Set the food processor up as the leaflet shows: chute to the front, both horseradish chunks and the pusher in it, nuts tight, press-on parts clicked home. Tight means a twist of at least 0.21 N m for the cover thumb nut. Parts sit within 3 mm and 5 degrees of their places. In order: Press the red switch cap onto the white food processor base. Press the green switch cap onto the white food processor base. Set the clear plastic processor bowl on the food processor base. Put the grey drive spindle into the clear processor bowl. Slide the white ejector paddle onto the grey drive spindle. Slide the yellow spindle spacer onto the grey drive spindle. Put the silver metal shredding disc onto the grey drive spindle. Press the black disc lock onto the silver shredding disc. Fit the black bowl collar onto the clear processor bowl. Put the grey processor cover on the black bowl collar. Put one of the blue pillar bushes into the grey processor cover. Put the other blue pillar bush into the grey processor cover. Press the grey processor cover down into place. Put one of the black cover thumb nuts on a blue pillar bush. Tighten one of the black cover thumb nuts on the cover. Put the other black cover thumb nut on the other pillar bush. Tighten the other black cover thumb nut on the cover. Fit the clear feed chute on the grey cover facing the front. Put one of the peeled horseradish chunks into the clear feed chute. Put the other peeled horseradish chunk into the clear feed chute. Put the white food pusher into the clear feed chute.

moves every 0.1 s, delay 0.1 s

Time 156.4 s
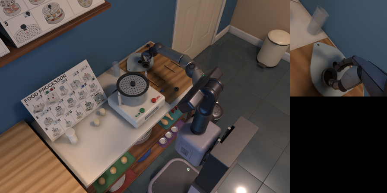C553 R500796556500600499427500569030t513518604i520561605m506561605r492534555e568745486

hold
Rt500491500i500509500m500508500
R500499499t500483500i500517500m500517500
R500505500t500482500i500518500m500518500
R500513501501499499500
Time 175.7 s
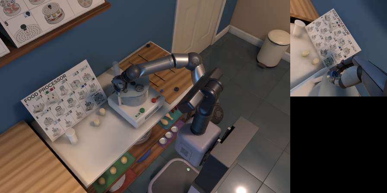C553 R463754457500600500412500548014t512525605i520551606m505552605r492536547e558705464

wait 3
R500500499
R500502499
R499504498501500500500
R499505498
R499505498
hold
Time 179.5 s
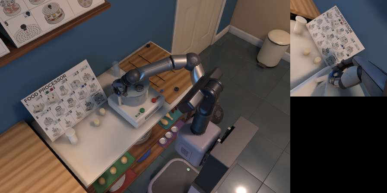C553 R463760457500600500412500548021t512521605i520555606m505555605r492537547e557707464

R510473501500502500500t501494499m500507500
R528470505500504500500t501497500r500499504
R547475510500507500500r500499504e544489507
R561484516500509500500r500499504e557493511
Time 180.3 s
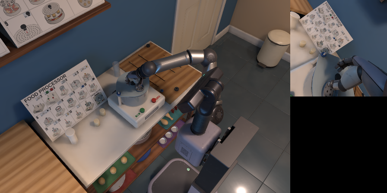C553 R488750466500600501419499558034t513516605i520563606m505563605r492534555e584704469

R564512535500510499500e561527511
R560519538500510499500e557533511
R556525539500510499500e553540511
R550532540500509499500e546550513
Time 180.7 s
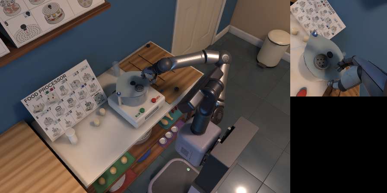C553 R508754477500600500426500567034t513516605i520563606m505563605r492534555e603714473

R544540540500510499500e539552511
R537548539500510499500e532552509
R530555535500510499500
R522562530500510499500
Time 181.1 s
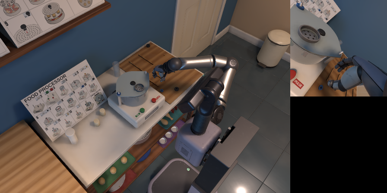C553 R522767491500600500433500575034t513516605i520563606m505563605r492534555e614730477

R516566524501510500500
R511568517501510500500
R507566511501509500500
R504557506500508500500
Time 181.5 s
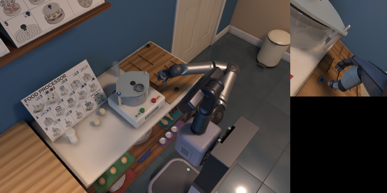C553 R527787499500600500442500581034t513516605i520563606m505563605r492534555e616738478

R502544503500506500500
R501527501
hold
R500505499
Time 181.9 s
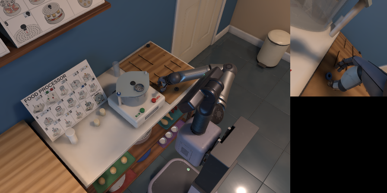C553 R528801500500600500447500585034t513516605i520563606m505563605r492534555e614739479

hold
hold
hold
hold
R499500500
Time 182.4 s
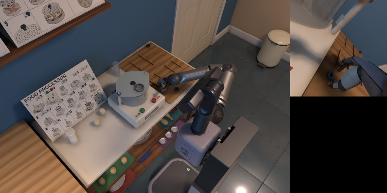C553 R528802500500600500447500585034t513516605i520563606m505563605r492534555e614739479

R499503500
R499505500
R499506500
R499507500
R499507500
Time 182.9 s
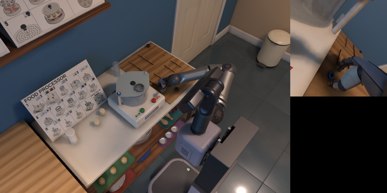C553 R527803500500600500447500585034t513516605i520563606m505563605r492534555e613739480

R499507499
R500507499
R500506499
hold
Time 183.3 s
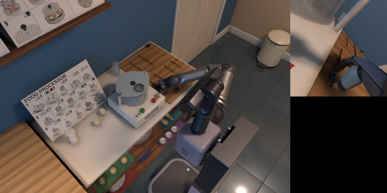C553 R527806500500600500447500585034t513516605i520563606m505563605r492534555e612739480

R500503499
R499503499
hold
R499500500t500500499
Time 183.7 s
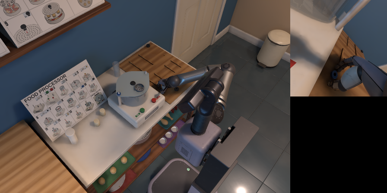C553 R527807500500600500447500585034t513516605i520563606m505563605r492534555e612739480

hold
Rt500501499
R500499499
hold
Rt500500501
Rt500502501i500496500m500497500
Rt500504501i500494500m500495500
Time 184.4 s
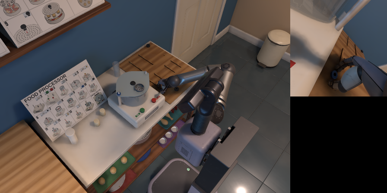C553 R527806500500600500447500585034t513516604i520563606m505562605r492534555e612739480

R500499499500501500500t500505500i500494500m500495500
Rt500506500i500494500m500495500
Rt500506500i500494500m500495500
R500500499t500505500i500494500m500495500
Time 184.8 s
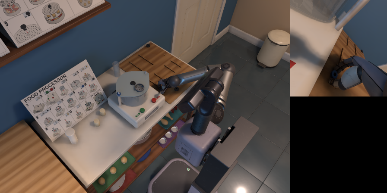C553 R527806500500600500448500585019t513523605i520554606m505555605r492534555e612739480

Rt500506500i500493500m500495500
Rt500501499i500499499m500495499
Rt500507498i499496498m500498499
Rt501513496i499494497m500497498r500500498
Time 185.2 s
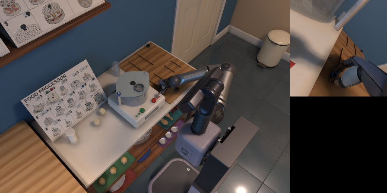C553 R528806500500600500448500585016t513523605i521552606m505552606r492534555e612739480

Rt501516496i499493498m500496498
R499499500r500500497
R499498500t502514496i498493498m500495498
Ri498492498r500500498
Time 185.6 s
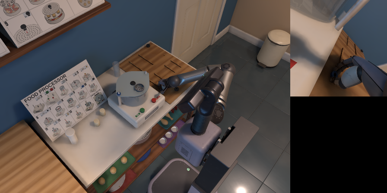C553 R528806500500600500448500585014t512525605i521552606m505553605r492534553e612739480

R499496499r500500498
R499484499
R499469499r500500498
R498450499
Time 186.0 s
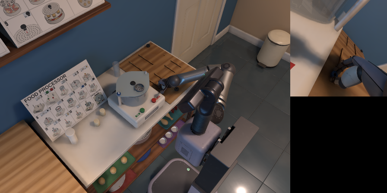C553 R527803500500600500448500585014t512526605i520552606m505553605r492534550e613739480

R497437499m500494497r500500498
R494428498
R491425498499499500500t502515495i498491497r500501498
R486424497
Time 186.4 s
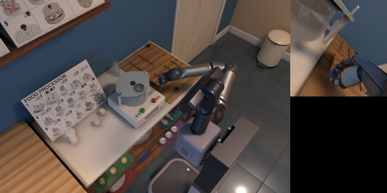C553 R526782500500600500448500585014t513525605i520552606m506553605r492534548e614734478

R481425497e482464495
R473428496500500500500r500501499e472459495
R463433495e463457494
R452447494e452457494
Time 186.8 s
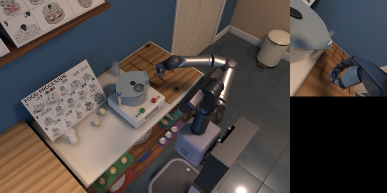C553 R520762500500600500448500585014t513526605i520552606m506553605r492536547e607721476

R443463493e445463494
R449485494e452476497
R461502495
R478509497
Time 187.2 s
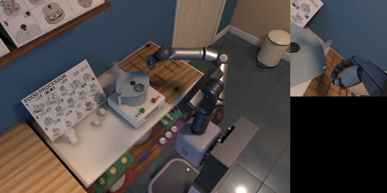C553 R504751498501600499448501585014t513526605i520552606m506553605r492536547e591712474

hold
hold
hold
hold
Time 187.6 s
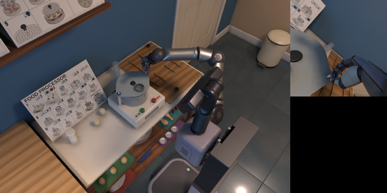C553 R501753497500600499448500585014t513526605i520552606m506553605r492536547e589711475

R499499499
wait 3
R500501499
R499503498501500500500
R499504498502500500500
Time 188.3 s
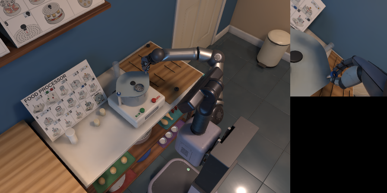C553 R501754497500600500448500585014t513526605i520552606m506553605r492536547e589711475

R499505498
R499504498
R500504499
R500503499
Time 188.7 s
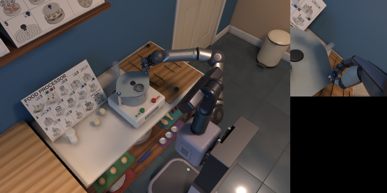C553 R500755497500600501448499585014t513526605i520552606m506553605r492536547e589712475

R500503499
R500503499
R499504499
R499504499
